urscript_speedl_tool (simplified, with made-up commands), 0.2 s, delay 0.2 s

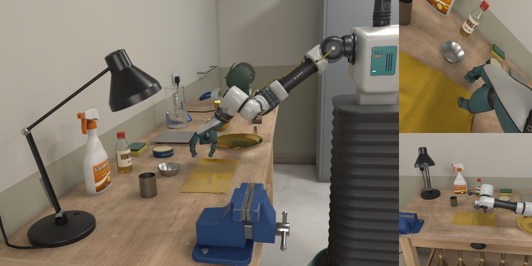R 3 425 1290, 0 100 0, -96 0 28, 46, tips 15 35 125, 21 96 126, 4 96 125, -10 41 66, -21 39 59. Camera 1362, -1 26 97, 100 6 0

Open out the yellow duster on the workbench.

speedl(in_tool([0.027, 0.006, 0.064, -0.10, 0.01, -0.04]), a=5)
rq_move(134)
set_thumb([0.000, 0.000, 0.000])
set_index([0.000, 0.000, 0.000])
set_middle([0.000, 0.000, 0.000])
set_ring([0.000, 0.000, 0.000])
set_little([0.000, 0.000, 0.000])
